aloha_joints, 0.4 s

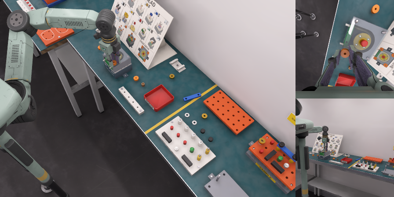R joints -43 112 79 105 66 94 -155, 673 -111 120, 0 0 -100, 100 1 0, 23. Torso joints 568. Base. Camera 48 -783 1144, 44 34 -83, 58 -82 -3
[-0.750, 1.954, 1.386, 1.833, 1.153, 1.637, -2.713, 0.19, 0.568, 0.000, 0.000, 0.000]

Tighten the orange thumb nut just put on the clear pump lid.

[-0.741, 1.914, 1.356, 1.832, 1.183, 1.676, -2.429, 0.12, 0.568, 0.000, 0.000, 0.000]
